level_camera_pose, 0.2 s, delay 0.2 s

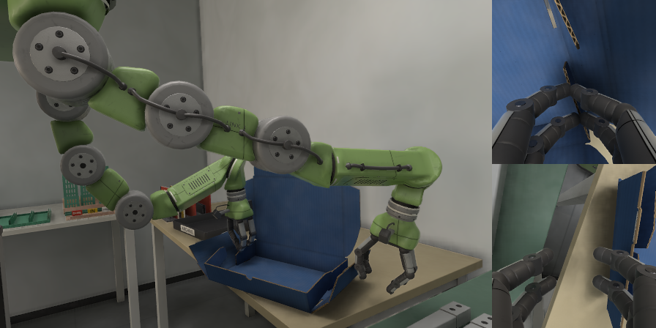R 282 313 698, -23 96 18, -75 -29 60, 43, tips 18 -30 147, 18 30 147, -18 30 147, -18 -30 147. L -21 328 1009, 10 99 7, -55 0 84, 0, tips 18 2 146, 18 -10 148, -18 1 145, -18 14 147. Base. Camera 388, 0 7 100, 100 4 0
R570578425477596518425471560043t500500500i500500500m500500500r500500500 L495582502510599507445500584000t500500500i500500500m500500500r500500500 B500500500

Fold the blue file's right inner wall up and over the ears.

R558576434473594520427467559044i500501500 L494585502508600505446500584000t500496498i500515494m500504498r500486497
